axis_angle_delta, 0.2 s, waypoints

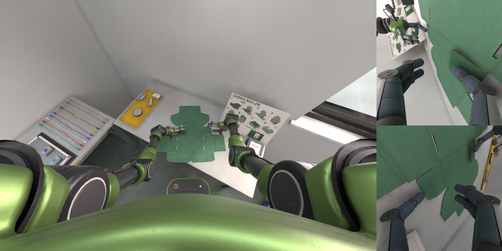R 572 -199 41, 22 68 -70, 22 67 71, 59, tips 0 -38 145, 12 38 146, -12 38 146. L 558 49 51, 34 -87 -36, 12 42 -90, 55, tips 0 35 145, 12 -38 146, -12 -38 146. Base. Head 0 62. Camera 94 -1 992, 47 0 -88, 0 -100 0

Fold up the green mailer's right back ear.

right position: 0.0 1.0 -0.4; rotation: -0.13 0.00 -0.99 0.5; gripper: 6.1; thumb: 0.0 -0.2 0.0; index: 0.0 0.0 0.0; middle: 0.0 0.0 0.0
left position: -0.2 -0.1 -0.6; rotation: -0.98 -0.06 -0.19 1.3; gripper: 8.3; thumb: 0.0 2.8 -0.1; index: 0.0 0.0 0.0; middle: 0.0 0.0 0.0
base: 0.0 0.0 0.0
